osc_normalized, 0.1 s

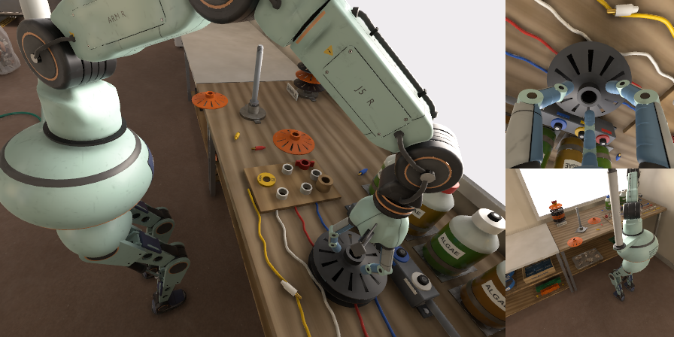R 358 -526 882, 0 0 -100, 26 96 0, 56, tips 0 -36 147, 31 18 147, -31 18 146. Base. Camera 6 -614 1324, 44 60 -67, 85 -51 10

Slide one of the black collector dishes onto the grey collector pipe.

[-0.002, -0.001, -0.007, 0.000, 0.000, 0.000, 0.21, 0.000, 0.000, 0.000, 0.000, 0.000, 0.000, 0.000, 0.000, 0.000, 0.000, 0.000, 0.000]
